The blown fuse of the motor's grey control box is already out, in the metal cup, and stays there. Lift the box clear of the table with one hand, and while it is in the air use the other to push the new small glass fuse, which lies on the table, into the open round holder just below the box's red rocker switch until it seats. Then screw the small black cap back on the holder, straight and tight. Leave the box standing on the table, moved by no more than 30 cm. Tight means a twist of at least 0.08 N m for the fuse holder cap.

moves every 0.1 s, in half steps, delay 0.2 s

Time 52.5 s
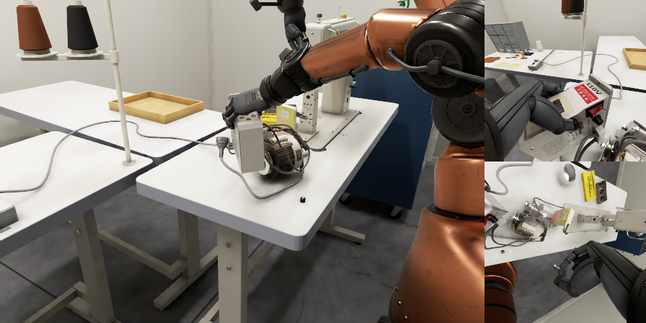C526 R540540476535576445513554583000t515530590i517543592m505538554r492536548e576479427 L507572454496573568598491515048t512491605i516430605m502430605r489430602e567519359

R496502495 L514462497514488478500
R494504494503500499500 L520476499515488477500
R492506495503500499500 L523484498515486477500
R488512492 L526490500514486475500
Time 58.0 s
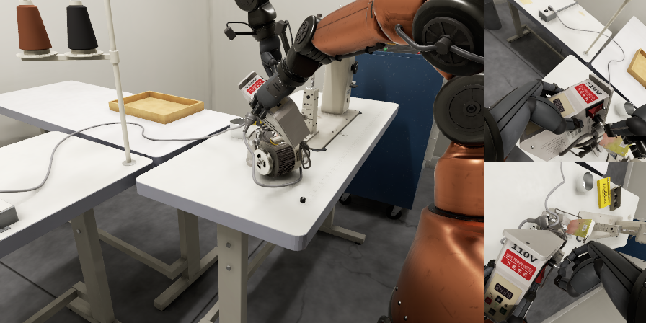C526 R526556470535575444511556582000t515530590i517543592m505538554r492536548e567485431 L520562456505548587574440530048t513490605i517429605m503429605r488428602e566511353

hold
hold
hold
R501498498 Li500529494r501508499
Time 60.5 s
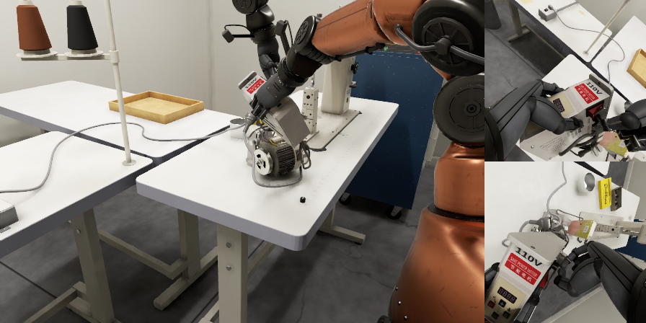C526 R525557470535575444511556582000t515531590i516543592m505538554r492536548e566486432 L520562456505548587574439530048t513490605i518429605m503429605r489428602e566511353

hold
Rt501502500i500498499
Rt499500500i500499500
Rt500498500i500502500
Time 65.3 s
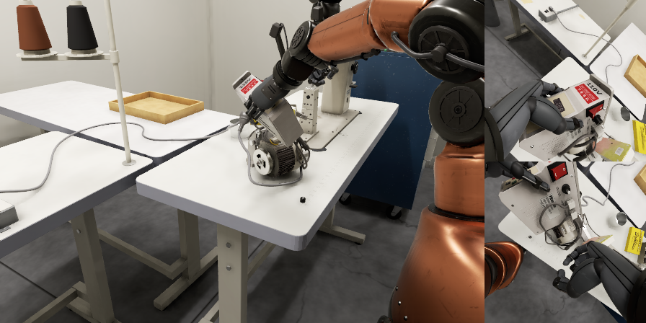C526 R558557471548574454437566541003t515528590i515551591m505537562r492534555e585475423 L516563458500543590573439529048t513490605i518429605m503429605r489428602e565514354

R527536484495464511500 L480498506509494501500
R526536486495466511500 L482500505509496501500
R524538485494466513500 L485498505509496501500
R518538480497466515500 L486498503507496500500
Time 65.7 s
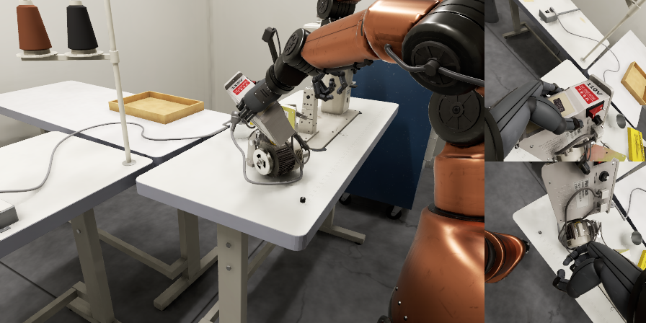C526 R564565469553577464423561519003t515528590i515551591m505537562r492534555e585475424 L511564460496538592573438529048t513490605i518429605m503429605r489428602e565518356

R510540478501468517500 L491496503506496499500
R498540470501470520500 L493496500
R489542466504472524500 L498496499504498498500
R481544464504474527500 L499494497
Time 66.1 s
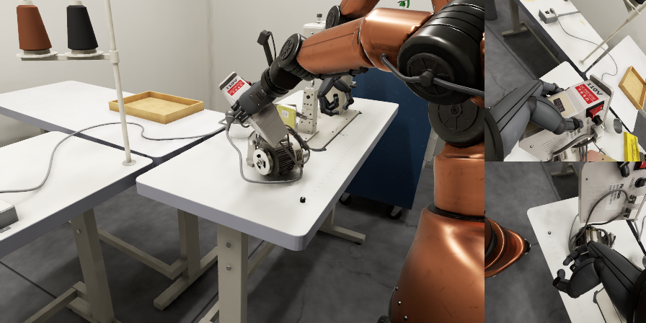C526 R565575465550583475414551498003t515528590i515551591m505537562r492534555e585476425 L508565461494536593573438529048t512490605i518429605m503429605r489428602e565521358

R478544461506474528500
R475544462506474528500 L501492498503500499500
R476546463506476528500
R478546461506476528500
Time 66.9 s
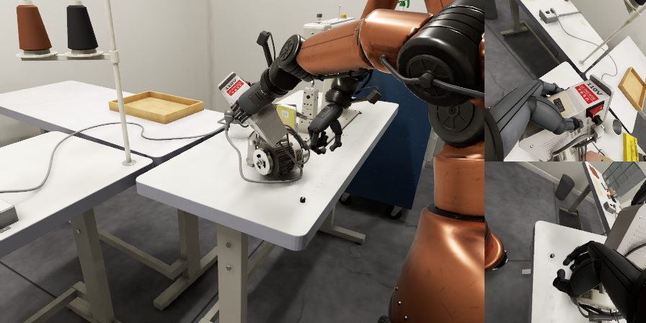C526 R555595450521598494407518467003t515528590i515551591m505537562r492534555e584479430 L508565461493535593573438529048t512490605i518429605m503429605r489428602e565521358

R482536469505478522500
R485528476504484519500 L499494497
R491518485503490514500
hold
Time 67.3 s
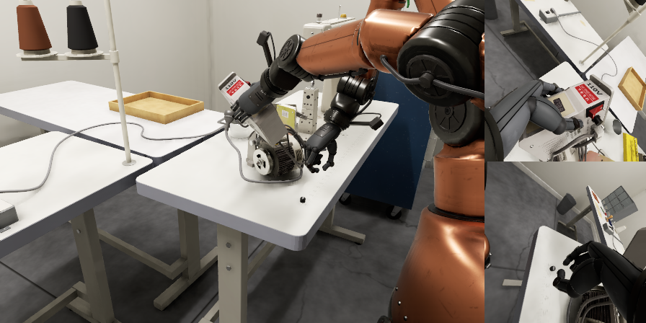C526 R550604443502600499412502452003t515528590i515551591m505537562r492534555e585486439 L508565461493535593573438529048t512490605i518429605m503429605r489428602e565521358

hold
R501498498
hold
Ri500500501
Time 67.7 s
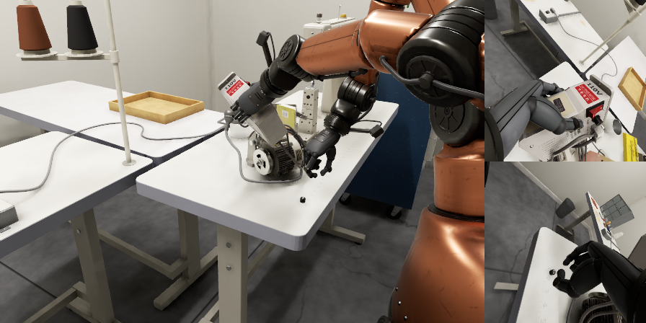C526 R549605442499600500413500450003t515528590i515551591m505537562r492534555e585487440 L508565461493535593573438529048t512490605i517429605m503429605r489428602e565521358

Rt500497504i499504506m500500504
Rt500487511i498515512m499502517
Rt499473514i502528513m498520536
Rt499469510i504529508m498547539
Rt499474503i504521502m500546526
Rt499486499i504510499m502536509
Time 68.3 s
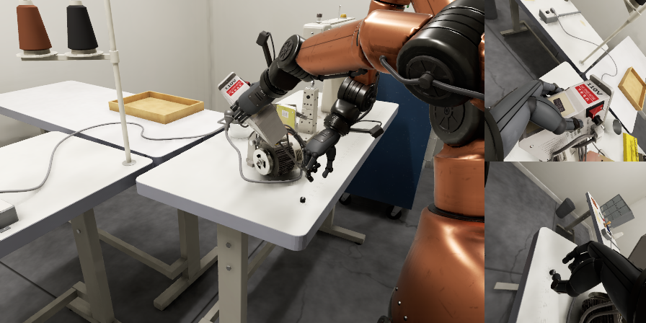C526 R549605442499600500413500450035t515510603i514572605m504543588r492534555e585487440 L508565461493535593573437529048t512490605i517429605m503429605r489428602e565521358

Rt499493498i503505499m502517500
hold
hold
R498500499t499514501i500489501m500490500
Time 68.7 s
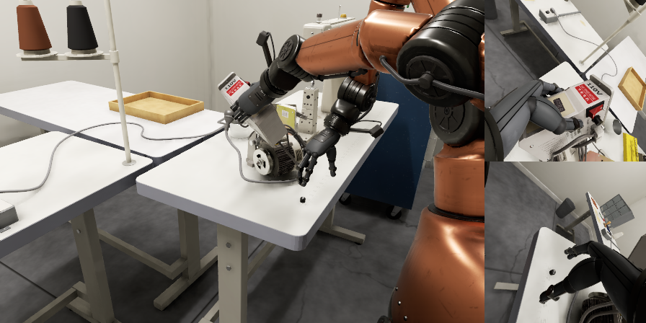C526 R549605442499600500413500450080t513491604i519588605m505588606r492534555e585487440 L508565461493535593573438529048t512490605i517429605m503429605r489428602e565521358

R497502498t499517501i500488500m500488499
R496506499t500515501i500489500m500489500
R492508502t500512500i500491499m500489500
R489510502t500513500i500488500m500488500
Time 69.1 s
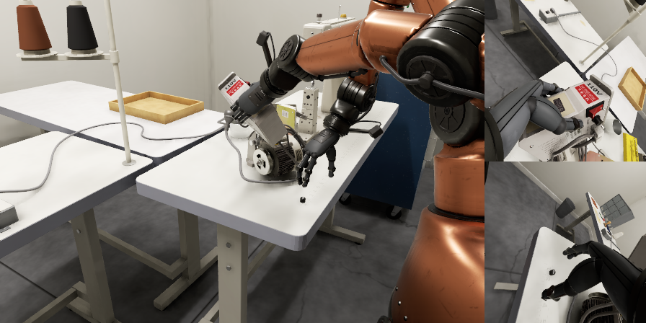C526 R549606442500600500413500450063t512503605i520577606m505580605r492534555e585488441 L508565461493535593573437529048t512490605i517429605m503429605r489428602e565521358

R487510501t500513500i500488500m500488500
R488510500t500511500i500488500m500488500
R488512500t500503500i500495500m500489500 Lt509457483i499529493
R487512501t500503500i500495500m500495500
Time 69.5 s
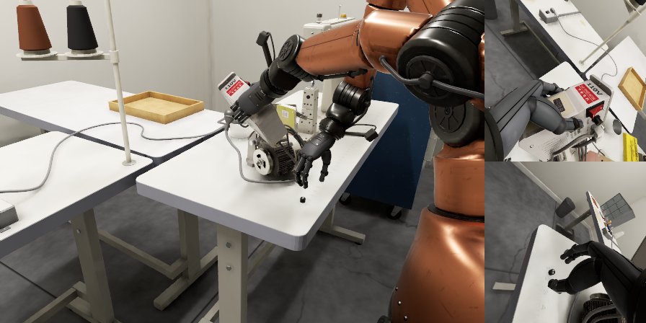C526 R546608443499600500413499450036t512517605i520565605m505567605r492534555e584490443 L508565461493535593573438529048t512490605i517429605m503429605r489428602e565521358

R489510502t500500499i500499500m500499500
R493512500t500505499i500497500m500499499r500500499
R496512499t500499500i501500500m500499500r500500501
R497512501t500503499i500498499m500497499r500500499
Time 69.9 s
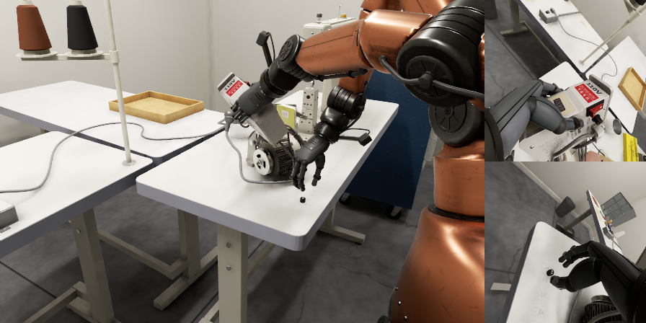C526 R543611443499600500413499450027t513520604i520559605m505560605r492534555e582493446 L508565461493535593573438529048t514490605i516429605m503429605r489429602e565521358

R498512499t501505499i500497499m500496499r500500498
R501510498t500501500i500499500m500499500r500501500
R501508498t500504500i500498500m500499500r500500499
R501506498t500503500i500498500m500499500r500500498 Lt506457484i500529494r501508500
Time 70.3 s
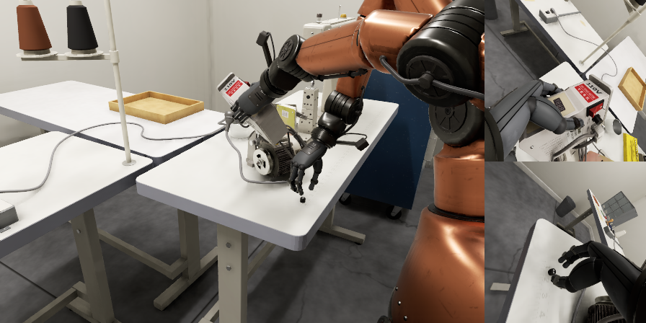C526 R543614444499600500413499450022t513523604i520557605m505557605r492534555e582495447 L508565461493535593573438529048t514490605i516429605m503429605r489429602e565521358

Rt500498501i500500501m500501501r500500501
R501500498r500500502
hold
Ri500501500
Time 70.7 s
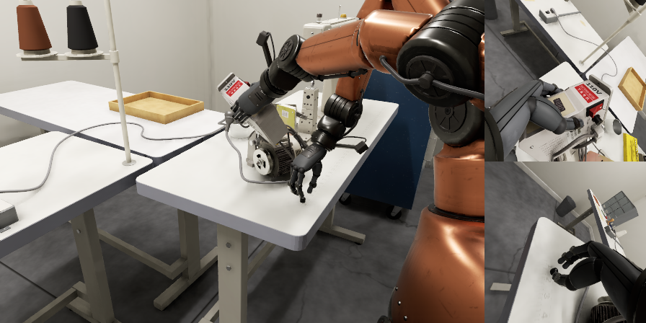C526 R543615444499600500413499450019t513525604i520556605m505556605r492534554e582497449 L508565461493535593573438529048t513490605i515429605m502429605r489429602e565521358

Rt500499500
hold
R501502498
R501506498
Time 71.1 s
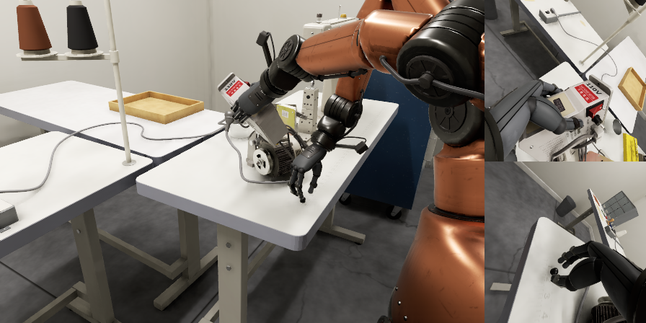C526 R543616444499600500413499450023t513522605i520557606m505557606r492534556e582497449 L508565461493535593573438529048t513490605i515429605m502429605r489429602e565521358

R501508498
R501506498 Lt506457484
R501506498
R501508498
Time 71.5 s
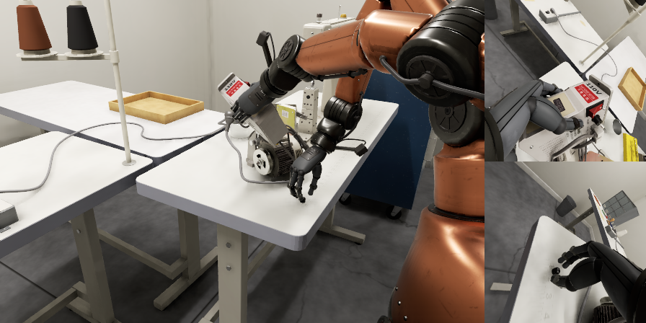C526 R542617443499600500413499450023t513522605i520557606m505557606r492534556e582498450 L508565461493535593573438529048t513490605i515429605m502429605r489429602e565521358

R501508498
R501506498
R503506499
R503508499
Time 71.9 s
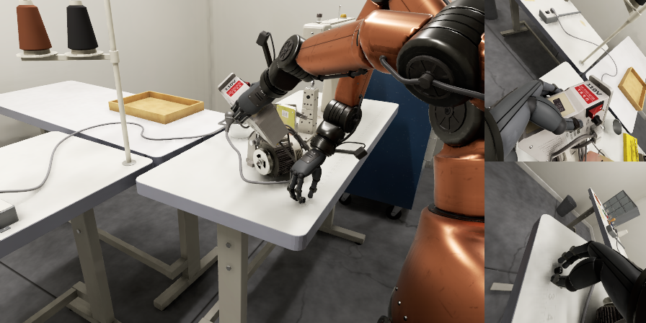C526 R542619443499600500413499450023t513522605i520557606m505557606r492534556e582500451 L508565461493535593573438529048t512490605i515429605m502429605r489429602e565521358

R500508500
R501498498
hold
hold
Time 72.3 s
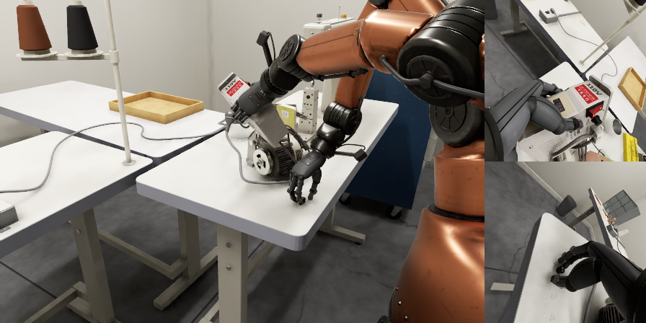C526 R543620443499600500413500450023t513521605i520557606m505557606r492534556e582501452 L508565461493535593573438529048t512490605i515429605m502429605r489429602e565521358

L502494497
hold
hold
hold
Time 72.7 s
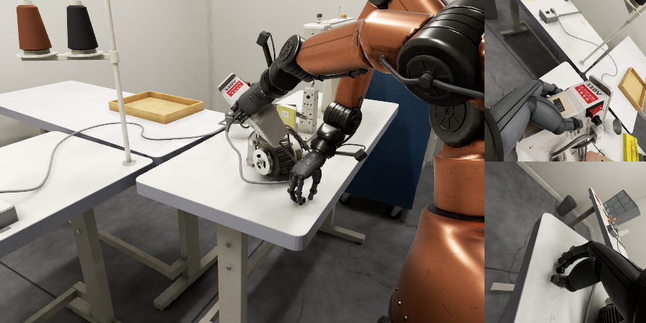C526 R543620443499600500413499450023t513522605i520557606m505557606r492534556e582501452 L508565461493535593573438529048t512490605i515429605m502429605r489429602e565521358

hold
R499498502t500505500i500494500m500494500
R496498502
Rt500505500i500494500m500494500
Rt500505500i500494500m500494500
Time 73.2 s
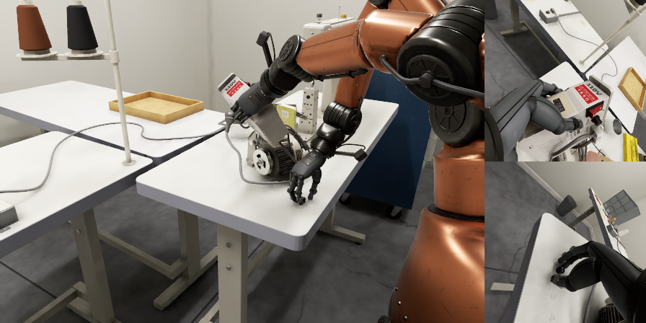C526 R542620444499600500413499450019t513523605i520555606m505555606r492534556e582501452 L508565461493535593573438529048t512490605i515429605m502429605r489429602e565521358

Rt500505500i500494500m500494500 Lt506457484i502529494r500508500
Rt500505500i500494500m500494500
Rt500500499i500493499m500499499
Rt500505498i499497498m500498498r500500499
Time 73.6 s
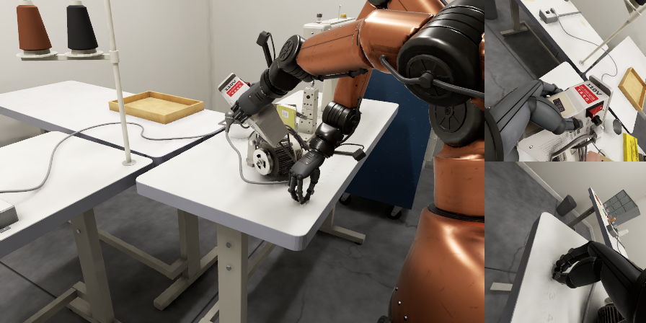C526 R542620444499600500413499450007t513528605i520548606m505548606r492534556e582501452 L508565461493535593573438529048t512490605i516429605m502429605r489428602e565521358

Rt501509497i499497498m500496498r500500497
Ri499499499
Rt501508498m500497499
R500494500i499497499r500500498
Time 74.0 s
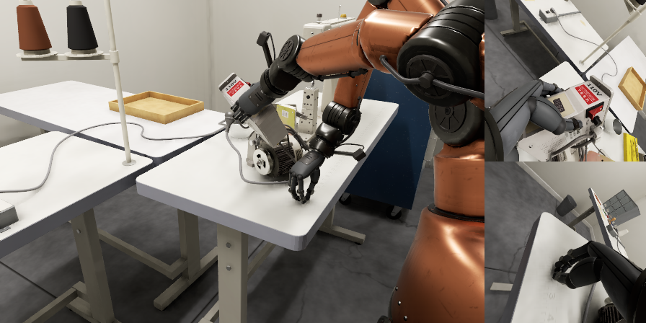C526 R542620444499600500413499450006t513529604i520547605m505547605r492534554e582501452 L508565461493535593573438529048t511490605i517429605m502429605r489428602e565521358

R501488498t500506498r500500498
R508474498r500500498
R516460498
R524440499499498504500r500501498
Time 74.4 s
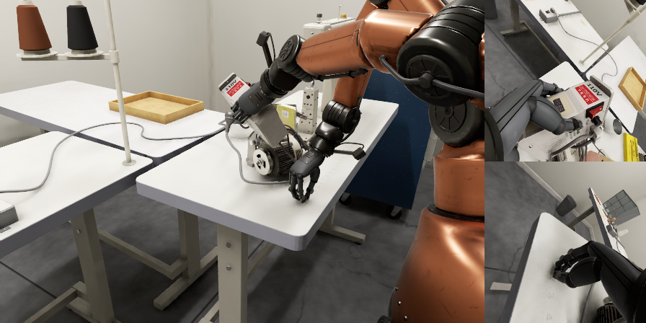C526 R542618444499600500413499450005t513529604i520547606m505547606r492534551e582498450 L508565461493535593572437529048t511490605i517429605m502429605r489428602e565521358

R531426496497496508500t500507498i499496499 L501492498
R534412496496494514500m500496498
R532404495494494520500r500501499
R530402494491492525500
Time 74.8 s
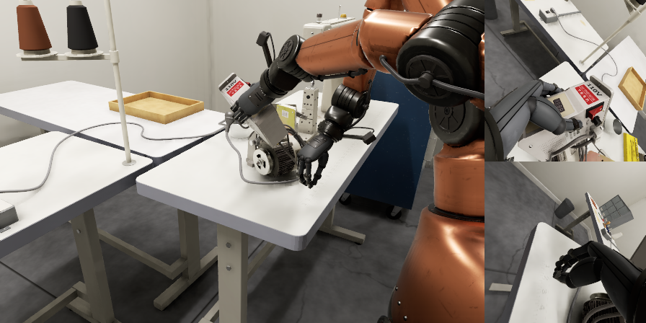C526 R547605444495600499414495448005t513529604i520547606m505547606r492535549e586486440 L508565461493535593573438529048t511490605i517429605m502429605r489428602e565521358

R526400493489488531500 Lt508457484r499508499
R522400495490488534500
R516404501488488533500 L502492497
R503416514487488530500 L504492493501496498500
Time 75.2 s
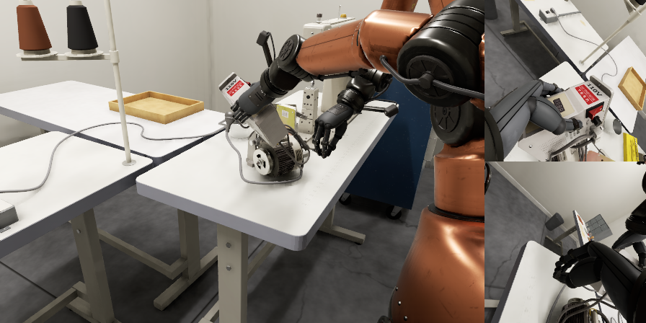C526 R553583443476597491421476444005t513529604i520547606m506547605r492536549e589477429 L508565461493535593573437529048t511490605i517429605m502429605r488428602e565521358

R486430532489486528500 L509494489499494497500
R469446551489484528500 L519498486496490495500
R453458565487484527500 L525496480496488492500
R445464574486484525500 L527494477494486491500
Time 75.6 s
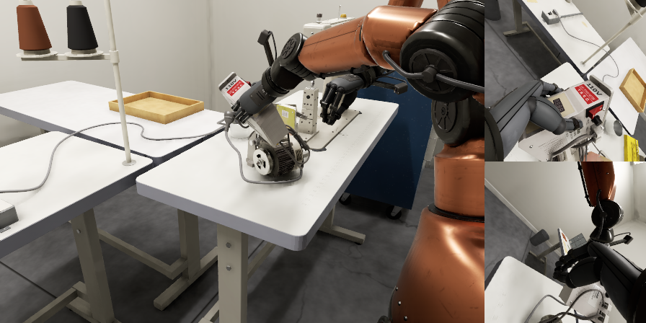C526 R552566447458588480434455440005t513529604i520547606m506547605r492536549e590478430 L509565460490537593571437532048t512490605i517429605m502429605r488428602e567518358

R441466576486484525500 L524496475493484493500
R440466578488484526500 L521496478494488494500
R439468575488484526500e495574566 L517496482496490495500
R444474564489486521500 L510494488498494496500
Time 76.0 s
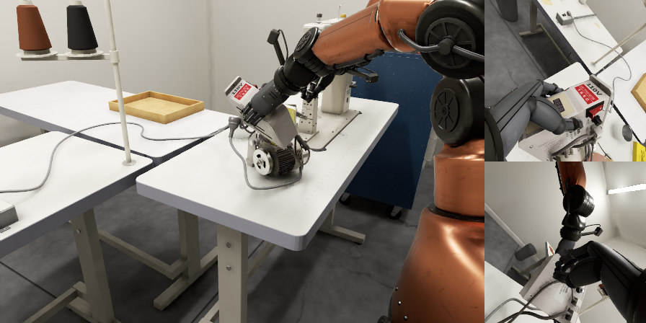C526 R539558462446577465452438438005t513529604i520547606m506547605r492536549e588490444 L514565455482543589564437543048t512490605i517429605m502429605r488428602e570511357

R449480548491490518500 L506494494
R455490525494494513500 L502494497
R461500505496496509500 L502494497
R471506490
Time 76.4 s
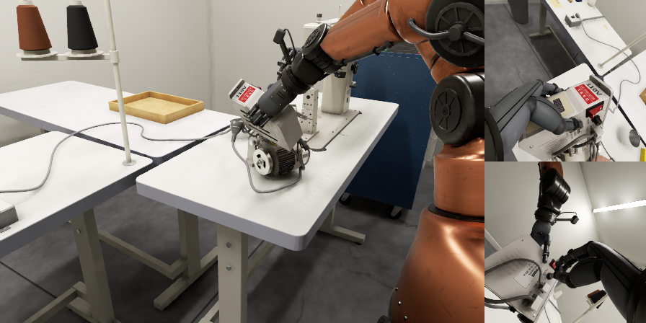C526 R526553474440565453468427440005t513529604i520547606m506547605r492536549e585504454 L516566453480545587562437547048t512490605i517429605m503429605r488428602e571510357

R478510483
R485508483
R490504489
R497500493
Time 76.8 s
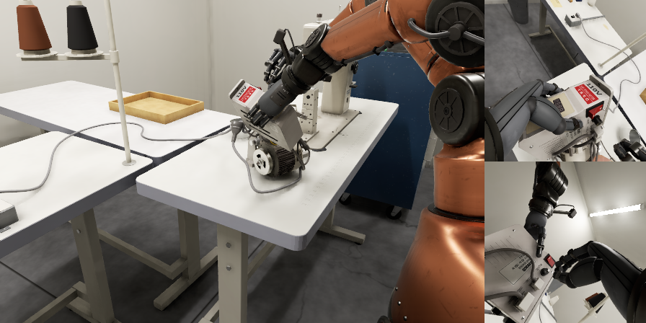C526 R520554472439563452471425440005t513529604i520547606m506547605r492536549e583506455 L516566453480545587562437547048t512490605i517429605m503429605r488428602e571510357

hold
R501498498
hold
hold
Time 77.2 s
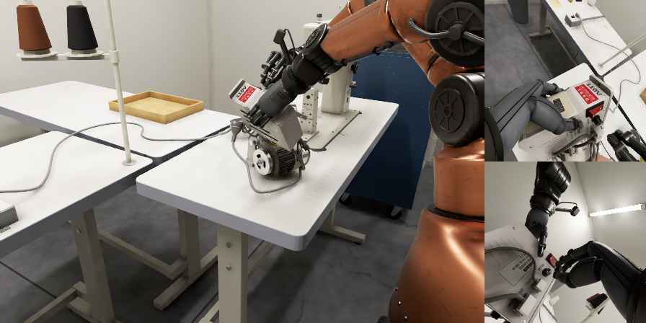C526 R519555471439563452471425440005t513529604i520547606m506547605r492536549e583506455 L516566453480545587562437547048t512490605i517429605m503429605r488428602e571510357

hold
R502500497
R501502496498502499500
R501504496497502498500
R500504493497502498500
R500504493497502498500
R497504493
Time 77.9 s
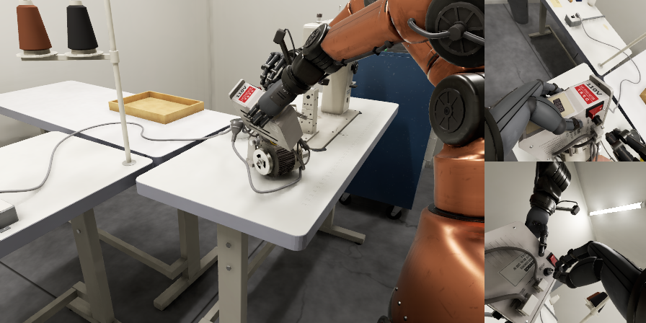C526 R519556471439563451469425442005t513529604i520547606m506547605r492536549e583506455 L516566453480545587562437547048t512490605i517429605m503429605r488428602e571510357

R496504495
R496504495
R497504493
R496504492
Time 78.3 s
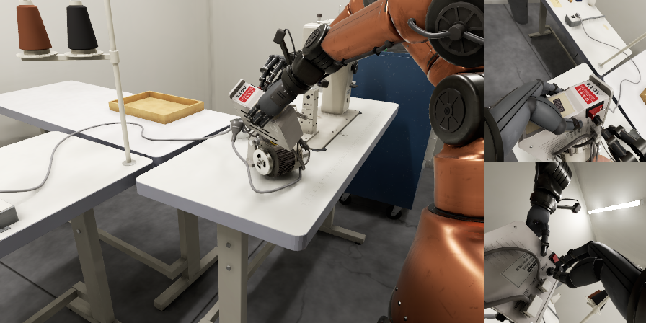C526 R518557470439563451468424443005t513529604i520547606m506547605r492536549e582506455 L516566453480545587562437547048t512490605i517429605m503429605r488428602e571510357

R501498498 L502494497
Rt501507498m500498499r500500499
hold
hold
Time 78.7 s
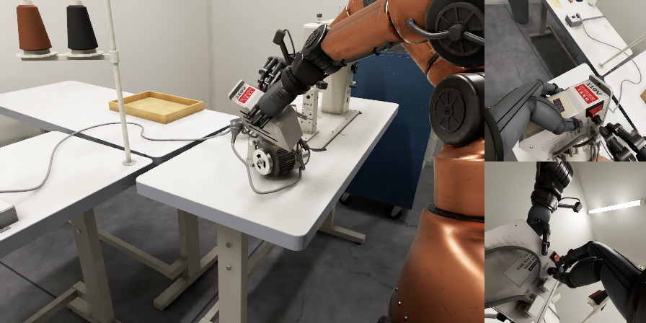C526 R517558470439563451468424443005t513529604i520547606m505547605r492536549e582506455 L516566453480545587562437547048t512490605i517429605m503429605r488428602e571510357

hold
hold
hold
R502496497
hold
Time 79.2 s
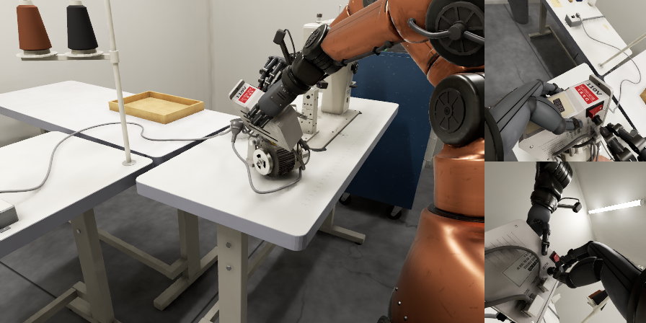C526 R518558470439563451468424443005t513529604i520547606m506547605r492536548e582506455 L516566453480545587562437547048t512490605i517429605m503429605r488428602e571510357

R502498497 Lt508457483m501518495r501508500
R502498494
hold
R499500494
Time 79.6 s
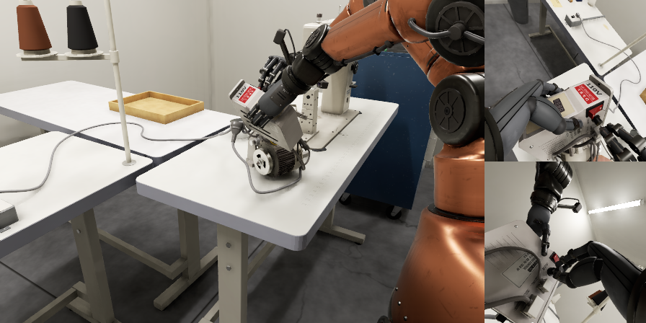C526 R518557469439563451468424443005t513529604i520547606m506547605r492536548e582505454 L516566453480545587562437547048t512490605i517429605m503429605r488428602e571510357

R496502495
R496504495
R496504495
R497504493
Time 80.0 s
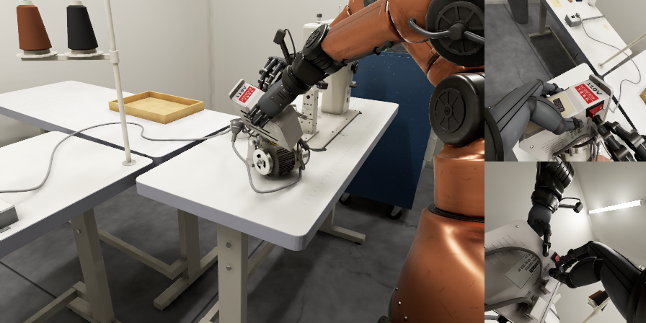C526 R517558468439563451468424443005t513529604i520547606m506548605r492536548e582506455 L516566453480545587562437547048t513490605i517429605m503429605r489429602e571510357

R497502493
R494504494
R503498499 L502494497
R504496501
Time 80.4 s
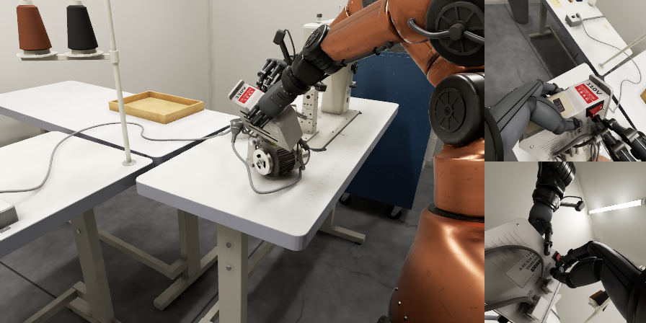C526 R516559468439563451468424443005t513529604i520547606m506547605r492536548e582506455 L516566453480546587562437548048t513490605i517429605m503429605r489428602e571510357

hold
hold
hold
hold
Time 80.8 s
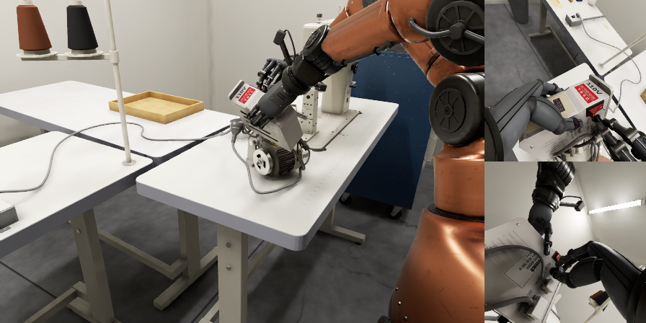C526 R516559468439562451468424443005t513529604i520547606m506548605r492536548e582506455 L516566453480545587562437547048t513490605i517429605m503429605r489428602e571510357

R501498498489512491500t501509498i499495498m499496499
R501498498475526479500t502512496i498493497m499495498
R501496498460542469500t502513496m499494498
R501498498452552464500
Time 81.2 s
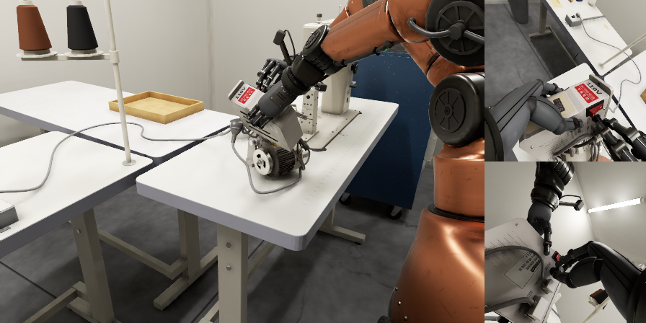C526 R516559468439563451461423450005t513529604i520547606m505548605r492536548e583504453 L516566453480546587562437547048t513490605i517429605m503429605r489429602e571510357

R503498499457546467500m500495498r500501499
R503498499467534474500
R501498498483518486500
hold
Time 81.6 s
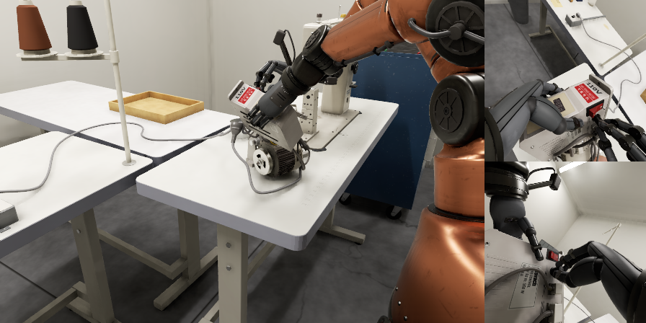C526 R516559468439563452432427491004t513530604i520547605m505547605r492536547e585495448 L516566453480545587562437547048t513490605i517429605m503429605r489429602e571510357

Lt505457484
hold
hold
R501498498488510492500t502521491i498489495m500491495r500499501
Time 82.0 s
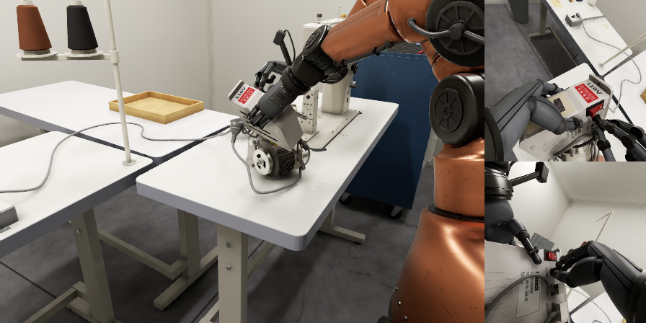C526 R516559468439563452429430499004t513530604i520547605m505547605r492537547e585494447 L516566453480545587562437547048t513490605i517429605m503429605r489429602e571510357

R501498498476524482500t504531483i496483492m499486492
R501498498464538471500t504533481i496483491m499485491
R501496498455546466500i495484492m498484491
R502496497450550463500t505533482i494485493r500500499
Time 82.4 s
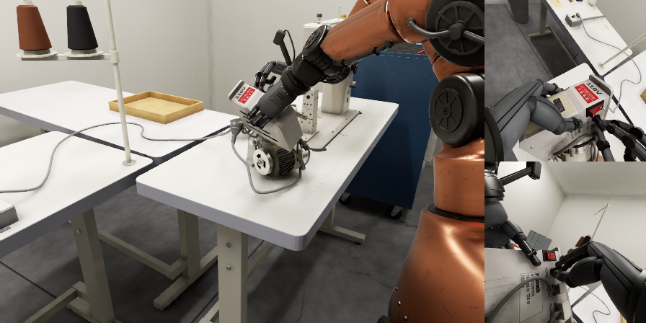C526 R516559468439563451423438515002t513531604i522545605m507547605r492536548e585490443 L516566453480545587562437547048t513490605i517429605m503429605r489429602e571510357

R503498499450552460500t506532482
R503498499448554459500i495484492
R503498499448554459500
R501496498450552460500i496482491
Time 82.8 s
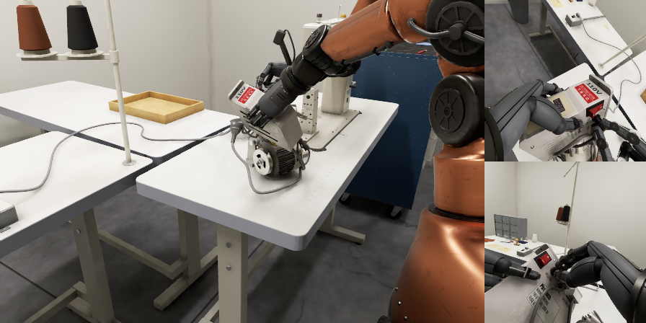C526 R516559468439563451425475562002t513531604i520546605m505546605r492536547e585479431 L516566453480546587562437547048t513490605i517429605m503429605r489429602e571510357

R501498498450550463500
R501498498455546466500
R503498499460540469500
R502496501465536473500
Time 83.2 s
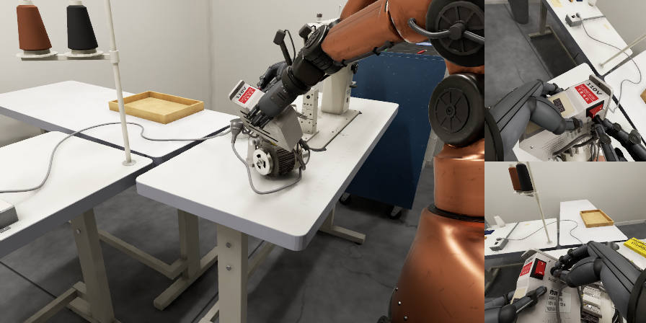C526 R516559468439563451450517585002t513531604i521545605m505546605r492536547e586474423 L516566453480546587562437548048t512490605i517429605m503429605r489428602e571510357

R500498500469532477500
R502498501474528481500
R503498499486516488500
R503496499495506497500
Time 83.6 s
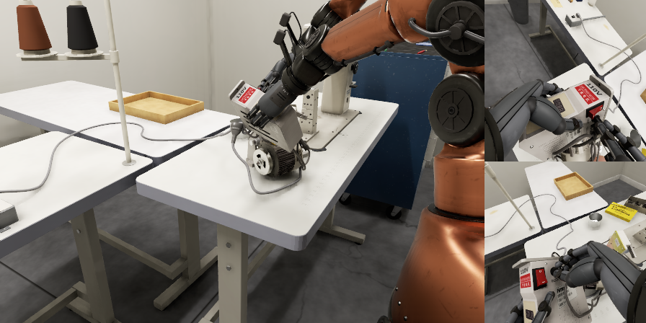C526 R516559468439563452483549585002t513531604i521545605m505546605r492536547e586472419 L516566453480546587562437548048t512490605i517429605m503429605r489428602e571510357

hold
hold
hold
R501498498495504497500
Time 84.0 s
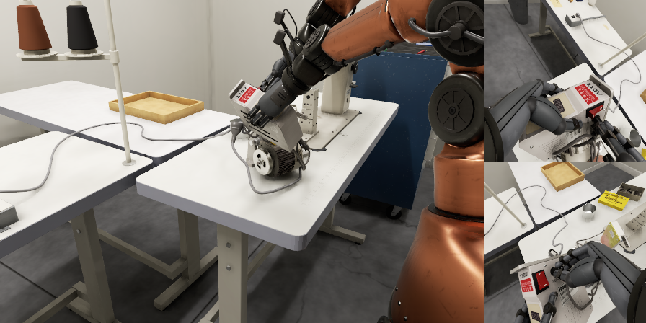C526 R516559468439563452489553584002t513531604i521545605m505546605r492536547e586472419 L516566453480545587562437547048t512490605i517429605m503429605r489428602e571510357

R501498498488510492500
R501498498482516488500
R501498498478520486500
R501498498477522485500
